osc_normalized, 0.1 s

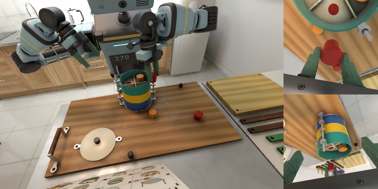R 352 -184 1139, 16 50 -85, -95 30 0, 110. L 489 78 1084, 13 10 -99, -65 76 -1, 37. Base. Camera 973 -30 1410, -75 8 -66, 16 98 -7

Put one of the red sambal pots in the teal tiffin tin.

[0.000, 0.000, 0.000, 0.000, 0.000, 0.000, -1.00, -0.064, -0.072, -0.001, 0.003, -0.004, 0.042, 0.38, 0.000, 0.000, 0.000]
